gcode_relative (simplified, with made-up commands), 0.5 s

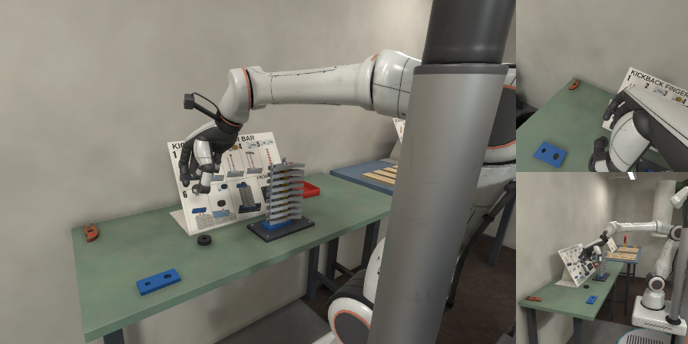R 488 154 190, -5 27 -96, 100 1 -5, 28, tips 23 32 154, 24 101 156, 9 62 105, -14 57 94, -31 56 85. Base. Camera -156 380 451, 79 -53 -30, -55 -84 2

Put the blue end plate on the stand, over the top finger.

G91 G1 X-65.9 Y85.2 Z-94.9 A-1.0 B0.0 C0.7 S28.1
